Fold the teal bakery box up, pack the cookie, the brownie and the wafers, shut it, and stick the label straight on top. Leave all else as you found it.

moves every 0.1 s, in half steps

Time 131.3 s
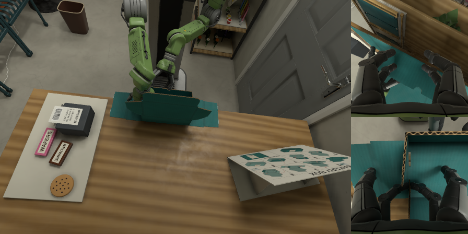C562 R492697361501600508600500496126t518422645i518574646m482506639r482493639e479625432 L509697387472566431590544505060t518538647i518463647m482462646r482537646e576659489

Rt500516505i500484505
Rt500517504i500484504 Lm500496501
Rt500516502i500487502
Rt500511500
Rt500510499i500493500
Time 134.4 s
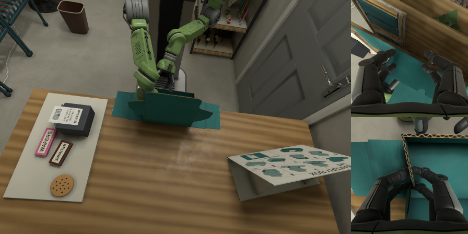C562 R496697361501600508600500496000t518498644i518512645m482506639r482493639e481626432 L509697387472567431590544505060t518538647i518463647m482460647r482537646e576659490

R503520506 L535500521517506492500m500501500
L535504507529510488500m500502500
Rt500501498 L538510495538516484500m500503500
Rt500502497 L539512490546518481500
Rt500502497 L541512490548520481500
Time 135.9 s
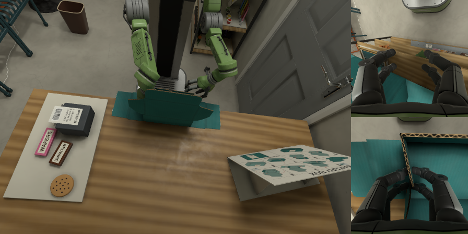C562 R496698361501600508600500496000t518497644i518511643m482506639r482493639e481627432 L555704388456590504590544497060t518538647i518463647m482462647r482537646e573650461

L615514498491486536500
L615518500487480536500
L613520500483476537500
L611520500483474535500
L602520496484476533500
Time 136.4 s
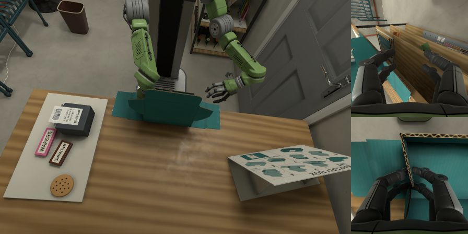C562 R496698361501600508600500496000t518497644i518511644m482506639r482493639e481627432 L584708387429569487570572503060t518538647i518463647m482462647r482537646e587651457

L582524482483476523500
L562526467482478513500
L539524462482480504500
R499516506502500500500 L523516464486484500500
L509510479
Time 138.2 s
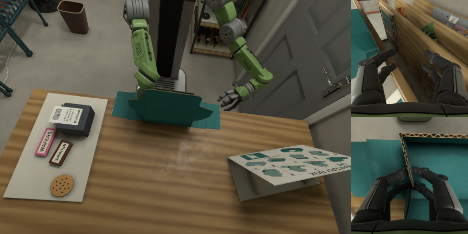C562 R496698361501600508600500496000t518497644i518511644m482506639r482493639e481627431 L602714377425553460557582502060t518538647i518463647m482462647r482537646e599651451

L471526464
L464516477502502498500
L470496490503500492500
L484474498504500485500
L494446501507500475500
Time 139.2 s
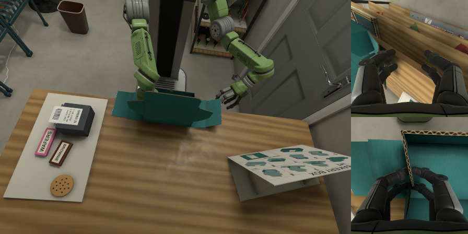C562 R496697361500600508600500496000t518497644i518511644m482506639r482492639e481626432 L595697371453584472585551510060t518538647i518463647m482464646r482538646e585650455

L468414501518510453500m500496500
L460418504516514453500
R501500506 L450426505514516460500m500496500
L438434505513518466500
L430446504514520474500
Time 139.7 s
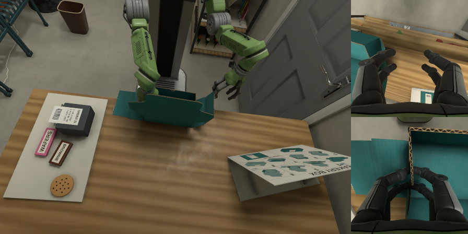C562 R496697362500600508600500496000t519497644i518511644m482506639r482492639e481626432 L587680372483597486598518505060t518538647i518463647m482462646r482538646e577642451

L426460504516520482500m500498501
L432472504514518488500
L442480504511514492500
L464490503
hold
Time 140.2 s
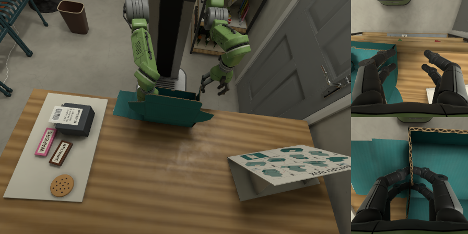C562 R496697362501600508600500496000t519497644i518512644m482506639r482492639e481626432 L570671373495600498600504492060t518538647i518463647m482461647r482538646e570634447

hold
Lm500500499e502482500
hold
hold
L483502496505508503500m500499500
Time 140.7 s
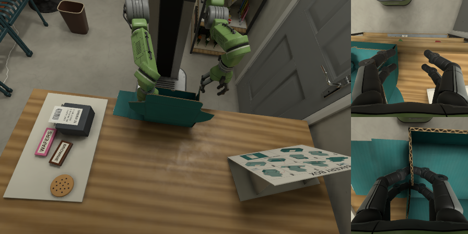C562 R496697362501600508600500496000t519497644i518512644m482506639r482492639e481626432 L570671373495600499600505492060t518538647i518463647m482462646r482538646e571633447

L468510488509516509500
L457518482513518508500
L458524478513514506500
L466528471510506501500
L475532467504500497500
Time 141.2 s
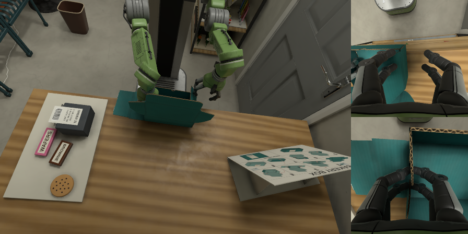C562 R497697362500600508600500496000t519497644i518512644m482506639r482492639e481626432 L562676368490599510598512481060t518538647i518463647m482465646r482538646e569630438

L485530468497494492500m500496501
L490528471492490489500
L489526479490490487500m500492502
L486526488488492490500i500499500m500491502
L485526494491494491500m500491502
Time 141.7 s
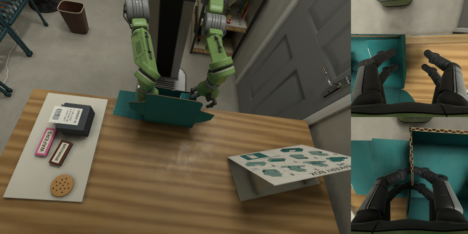C562 R496697362501600508600500496000t519497644i518512644m482506639r482492639e481626432 L558682361497600504599504487060t518538647i518462647m482465646r482538646e566634434

L488526500493496493500m500492502
L482530504m500494502
L478534505m500501500
L484542504497500496500m500504499
L494544503m500505499
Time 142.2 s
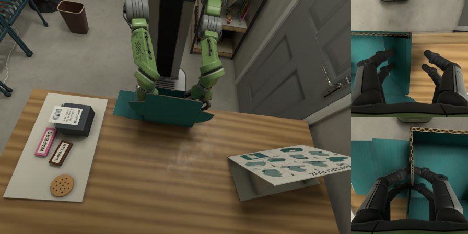C562 R496697362501600509600500496000t519497644i518512644m482506639r482492639e481626432 L554689360499600500599501488062t518538647i518461646m482458647r482538646e563638436

L501532506i500502501m500504499
hold
Lm500503500
Li500502500e502470498
Li500503500
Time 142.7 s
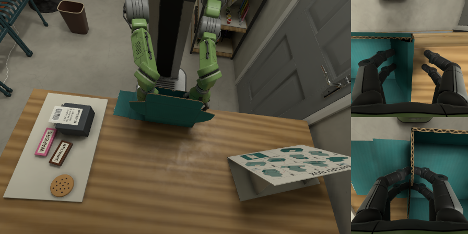C562 R496697362501600509600500496000t519498644i518512644m482506639r482492639e481626432 L554693361500600500599500488061t518538647i518461647m482462646r482538646e563640437

Lm500502500
Lt500497500i500501500m500501500r500497500
L500508502t500495500m500500501r500495500
L500514502t500495500i500500499m500499500
L500518502t500495500m500499500r500495500
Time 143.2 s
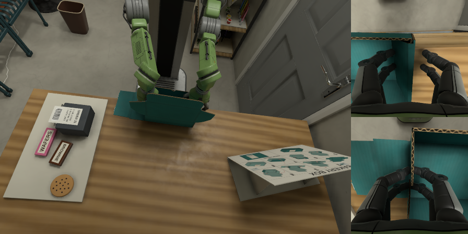C562 R496697362501600509600500496000t519498644i518512644m482506639r482492639e481626432 L554695361500600500599500488056t518534647i518461646m482461647r482533647e563641437

L500518502t500495500m500501500r500495500
Lt500495500m500501500r500495500
Lt500495500i500500501m500501500r500495500
Lt500495500r500495500
Lt500495500r500495500
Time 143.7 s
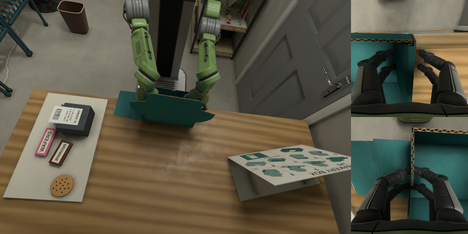C562 R496697362501600509600500496000t519498644i518512644m482506639r482492639e481626432 L554697361500600500599500488051t518527647i518460647m482461647r482527647e563642437

Lt500495500r500495500
Lt500495500r500495500
Lt500495500r500495500
Lt500495500r500495500
Lt500495500r500495500
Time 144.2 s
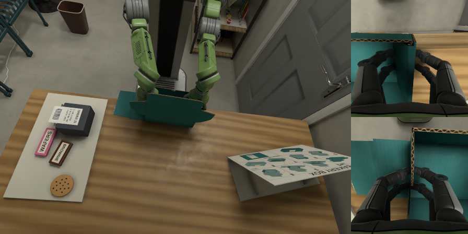C562 R496697362501600509600500496000t519498644i518512644m482506639r482492639e481626432 L554697361500600500599500488043t518519647i518460647m482461647r482520647e563642437

Lt500495500r500495500
Lt500495500r500495500
L500498502t500495500r500495500
Lt500495500r500495500
Lt500499500r500495500
Lt500498500r500499500
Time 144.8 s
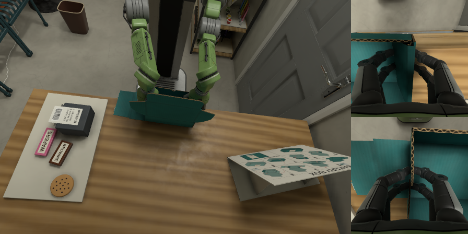C562 R496697362501600509600500496000t519498644i518512644m482506639r482492639e481626432 L554697361500600500599500488037t518513647i518460647m482460647r482513647e563642437

Lt500489495i500517497m500517497r500486493
Lt500478489i500533491m500533491r500472484
Lt500472483i500543485m500543485r500463476
Lt500478486i500533488m500533488r500469480
Lt500482488i500526490m500527490r500473482
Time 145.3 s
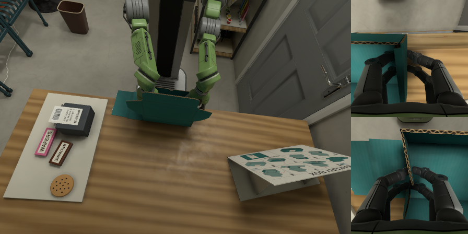C562 R496697362500600509600500496000t519497644i518511644m482506639r482492639e481626432 L554697361500600500599500488004t518499641i518480643m482480643r482500641e564642437

Lt500483491i500523491m500523491r500475485
Lt500489496i500514496m500514496r500482492
Lt500493499i500507499m500507499r500489497
L496500501t500497500i500503500m500503500r500494498
Lt500499500i500499500m500501500r500497499
Lt500501500i500497500m500498500r500499500
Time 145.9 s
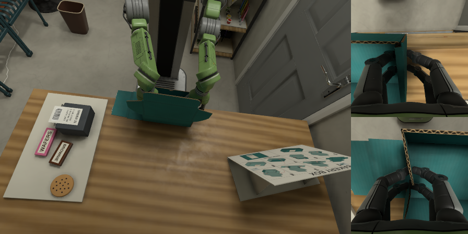C562 R496697362500600509600500496000t519497644i518511644m482506639r482492639e481626432 L554697361500600500599500488006t518500644i518478645m482478645r482500643e564642437

L496498503t500501501i500496501m500497501r500501501
Lt500501501i500496501m500496501r500502501
Lt500497500i500500501m500499501r500498500
hold
Lt500497499i500501500
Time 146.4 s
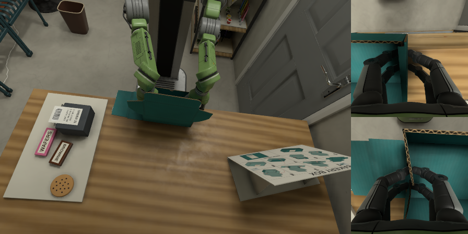C562 R496697362500600509600500496000t519497644i518512644m482506639r482492639e481626432 L554697361500600500599500488012t518502646i518474646m482475646r482503645e563642437

L498500500
Lt500499500r500499500
Lt500501500i500499500m500499500r500501500
L496502503t500502500i500498500m500498500r500502500
Lt500502500i500497500m500497500r500503500
L496484503t500502500i500497500m500497500r500503500
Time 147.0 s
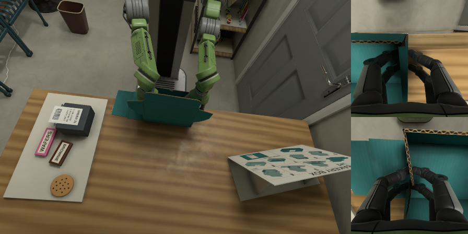C562 R496697362500600509600500496000t519497644i518512644m482506639r482492639e481626432 L554698361500600500599500488015t518504646i518474646m482474646r482504646e563642437

L494460503t500504500i500496500m500496500r500504500
L492434503t500516500i500490501m500490501r500517500
L488422504t500523499i500488501m500488501r500523500
L495430495t500522499i500491501m500491501r500524499
L508452483502500500500t500510500i500497500m500497500r500512500
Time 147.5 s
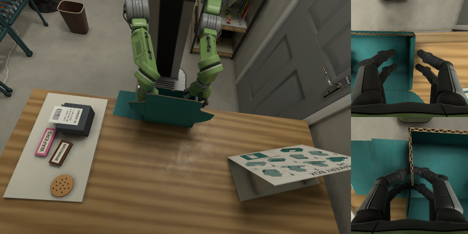C562 R496697362501600509600500496000t519497644i518512644m482506639r482492639e481626432 L552684361500600499599500488044t518523646i518463647m482464647r482522646e563636436

L518470471t500500501i500501500m500501500r500501500
L525480464i500503500m500503500r500496501
L520488473t500497500i500504500m500504500
L510494488i500505500m500505500
Li500505500m500505500
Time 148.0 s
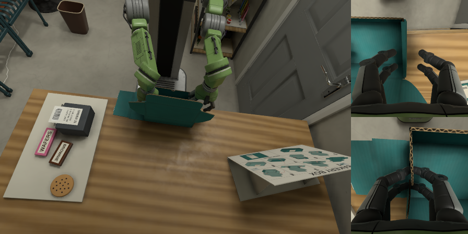C562 R497697362501600509600500496000t519497644i518512644m482506639r482492639e481626432 L556679354500600500599500488045t518526647i518465647m482465647r482527647e564631429

Li500505500m500505500r500499500
Li500505500m500505500
Li500505500m500505500
Li500505500m500504500
L501500504m500503500
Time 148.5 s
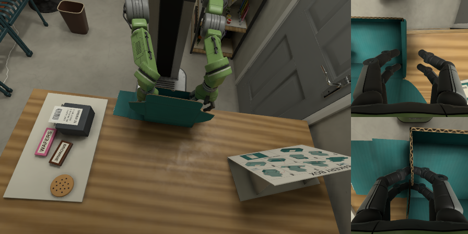C562 R496697362501600508600500496000t519497644i518512644m482506639r482492639e481626432 L556678354500600500599500488038t518526647i518472647m482472647r482526647e564631429

hold
L501498504
hold
hold
L500508502
L500514502
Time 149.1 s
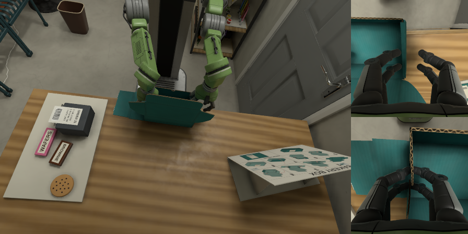C562 R496697362501600508600500496000t519497644i518512644m482506639r482492639e481626432 L557679354500600500599500488036t518526647i518474647m482474647r482526647e564631430

L500518502
L500514502
L500516502
L498516502
L498516502
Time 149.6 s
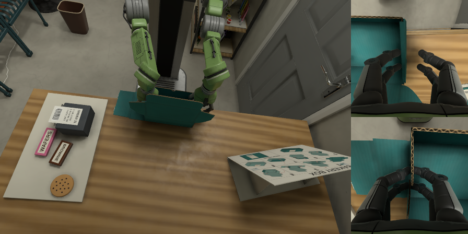C562 R496697362501600508600500496000t519498644i518512644m482506639r482492639e481626432 L557684354500600500599500488036t518526647i518474647m482474647r482526647e564634430

L500514502
L500508502
hold
hold
L500482502
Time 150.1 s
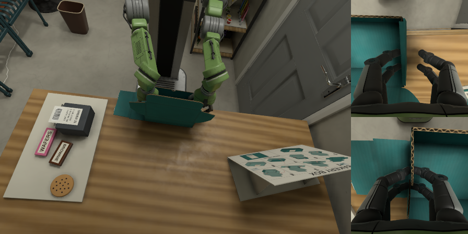C562 R497697362501600508600500496000t519498644i518512644m482506639r482492639e481626432 L557686354500600500599500488036t518526647i518474647m482474647r482526647e564635430

L500466502
L507464503
L513474504
L511486505500498500500
hold
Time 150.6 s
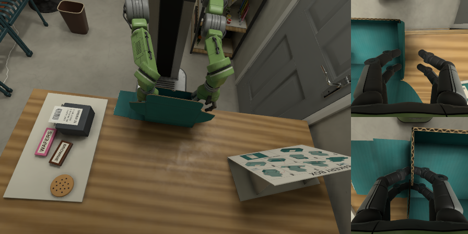C562 R497697362501600508600500496000t519498644i518512644m482506639r482492639e481626432 L559679354500600500599500489036t518526647i518474647m482474647r482526647e565632430

hold
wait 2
L500506500
L500514500
L502520500
L502520502500502500500
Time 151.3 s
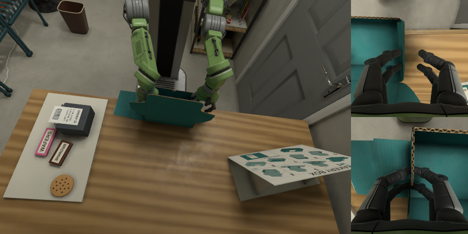C562 R496697362501600508600500496000t519498644i518512644m482506639r482492639e481626432 L559681354500600500599500489036t518526647i518474646m482474646r482526647e565633430

L502524502
L503530504
L505528503
Li500498502
Lm500498502
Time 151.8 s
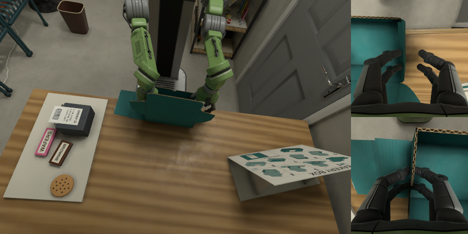C562 R496697362501600509600500496000t519498644i518512644m482506639r482492639e481626432 L558682354499600499599501488035t518526647i518475645m482475645r482526647e565633430

hold
Li500497503
Lm500497502
hold
Li500497503m500497503
hold
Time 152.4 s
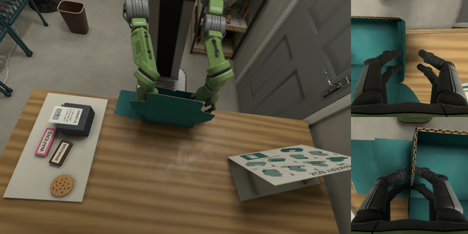C562 R496697362501600509600500496000t519498644i518512644m482506639r482492639e481626432 L558682354498600499599501488035t518526647i518475646m482474646r482526647e565633429

Li500497503
Lm500497502
Li500496503
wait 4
Lm500497502
hold
hold
R502492498t500506497i500493497m500492496r500508496 L503500504t500504500i500491502m500492501r500504500
R502484500t500501500i500499500m500499500r500502500 L501476504t500510500i500483502m500485501r500510500
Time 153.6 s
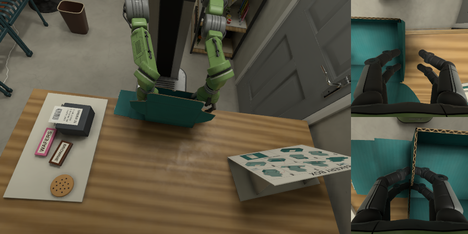C562 R496696362501600509600500496000t519497644i518512644m482506639r482492639e481625432 L559682354499600500599501488042t518528647i518470648m482470648r482528647e565633429

R500486500t500499500i500501500m500501500r500499500 L482466503t500511500i500481500m500482500r500511500
Rt500498500i500501500m500501500r500499500 L456468504i500492499m500492499r500509500
R499496506t500498500i500502500m500501500r500498500 L424482509t500504500i500500498m500499499
Rt500498500i500502500m500502500r500498500 L404492505i500505499m500503499
Rt500489501i500508501m500511503r500489503 L402506504
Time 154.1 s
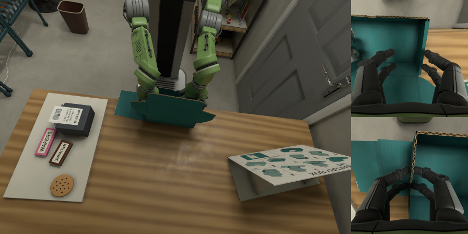C562 R497695362501600508600500496005t519494645i518515645m482509640r482489640e481625432 L543677354500600500599500488061t518538647i518461647m482461647r482538647e559629429

R498496500t500480501i500515501m500520505r500480505 L417522500
R500470500t500475501i500519501m500526505r500474505 L449550499m500501500
R500440502t500477501i500520501m500526504r500475504 L476576501
R503416504i500513500m500517502r500484502e500474498 L495586505498500502500e498524502
R499410504i500506500m500508501r500493501e499472496 L501580504
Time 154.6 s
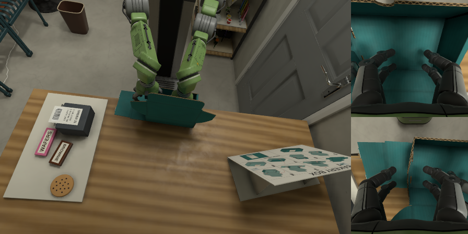C562 R496685362501600508600500496056t519465647i518537646m482539646r482460646e481621433 L533691354500600501599500489060t518538647i518462647m482462647r482538647e554632428

R490428503497502494500m500501500r500499500 L503566504
R476460503492506489500t500499500m500498500r500502500 L501552504
R456490502487510478500m500497500r500503500 L500526500
R439504500479514469500r500503500e470516518 Le502520498
R427512500476518461500
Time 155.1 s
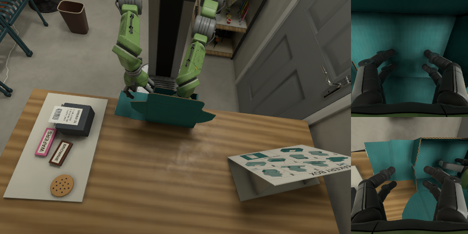C562 R489675362515599498598485490060t519462647i518538646m482539646r482461647e474621439 L533699354499600499599500488060t518538647i518462646m482462647r482539646e554636428

R423514499476520457500 Li500499500
R423512501475520455500
R425514500477518455500 Lr500499501
R425522511478518457500 Li500499501r500498501
R425532525478516459500 L503518504
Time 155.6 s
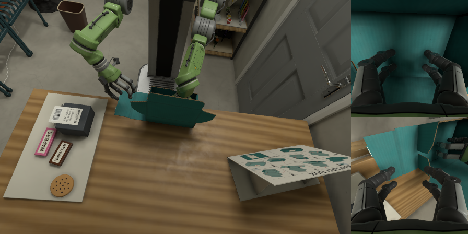C562 R469679363552581471580443482060t519462647i518538646m482538646r482462647e461630452 L533699354500600499599500489060t518538647i518462646m482462646r482539646e554637428

R430546546481514466500
R436558564484512474500
R444564575485510480500 Li500498501
R448566578485508482500 Lm500499501
R450566578486508484500 Li500498502
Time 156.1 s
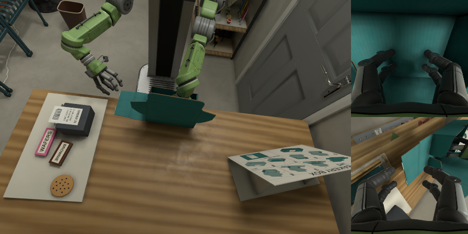C562 R453693380564562455563424485060t519462647i518538646m482538646r482462647e458640468 L533699354500600499599500489060t518538647i518462646m482462646r482539646e554637428

R454566573488506484500
R463568556490504487500 Lr500497501
R477572536495504491500
R492572515
R504564501500500498500
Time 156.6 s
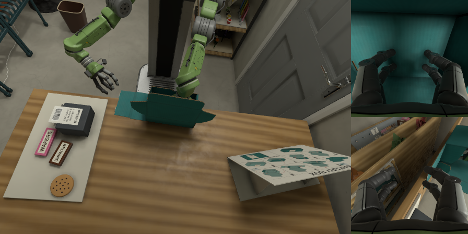C562 R446711390568553449556418489060t519462647i518538646m482538646r482462647e455647472 L533699354499600499599500489060t518538647i518463647m482462647r482539647e554637428

R506538497 Li500497501m500498500
R504514497
hold
hold
hold
hold
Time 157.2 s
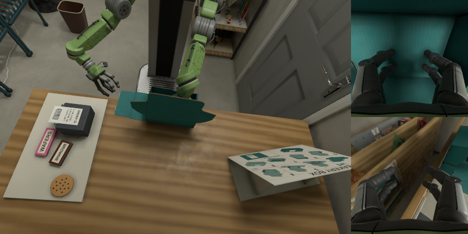C562 R447714390568553449556418489060t519462647i518538646m482538646r482462647e454649471 L533699353500600499599500489060t518538647i518462647m482462647r482538647e554637428

hold
R500502498
Lm500499500
hold
R502500498
Li500497501
R513508490500502500500
R529522476
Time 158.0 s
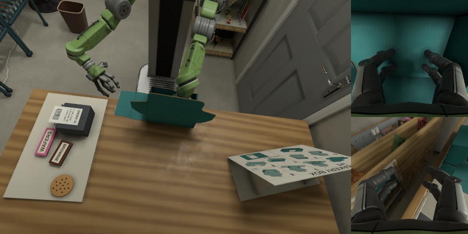C562 R447715389568553449556418489060t519462647i518538646m482538646r482462647e454649470 L533699353500600499599500489060t518538647i518462646m482462647r482538647e554637428

R546528467500502502500
R552522468500502502500 Lr500497500
R544504482505502503500
R525482490509502507500
R510458499518500514500e523490517 Lm500499500e500504502
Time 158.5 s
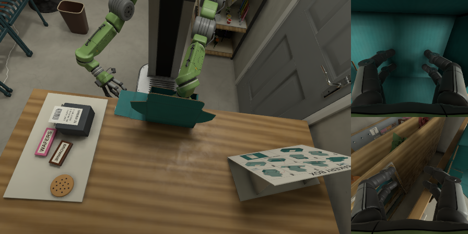C562 R457718383566555449557419486060t519462647i518538646m482538646r482462647e458650471 L533699353500600499599500489060t518538647i518462646m482462647r482538646e554637428

R503434504527500520500
R501418506536498527500 Lr500497501
R505412503541494533500
R512412498540490537500
R518414496536488539500
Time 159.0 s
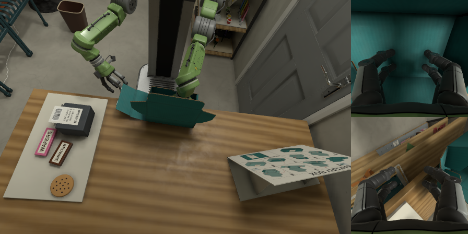C562 R458699385549583472576444467060t519462647i518538646m482537646r482462647e462641471 L533699353500600499599500489060t518538647i518462646m482462646r482538646e554636428

R523414493532484542500m500502501
R531418492528482542500e511454452
R541424490522480539500e518472455 Le500504502
R551434491513478537500m500502500e523482462
R561444489506478531500e529482474 Li500497502m500500501
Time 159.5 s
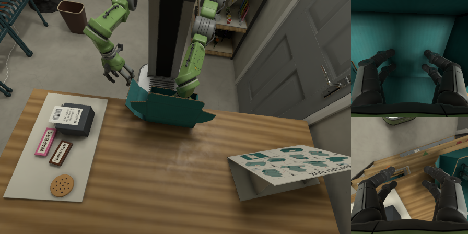C562 R466679384518598495594481472060t519462647i518538646m482538647r482462647e466632461 L533699353500600499599500489060t518538647i518462646m482462646r482538647e554636428

R571454488503478524500e529488476 Lm500500501e500502502
R573466488500480516500e527494478 Lm500501500
R565478489499482510500e524494484 Lm500500499
R547488491499488504500e517494490
R524496497m500501499e508496497
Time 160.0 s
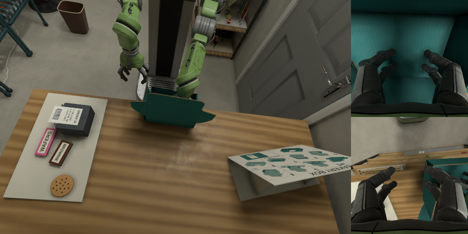C562 R482671381504600497599495487060t519462647i518538646m482538647r482462647e473629457 L533699353499600499599500488060t518538647i518462647m482462646r482538647e554635428

R506500499e502502498 Li500497501
hold
Rm500502500 Lm500500501
hold
R510502497502498498500
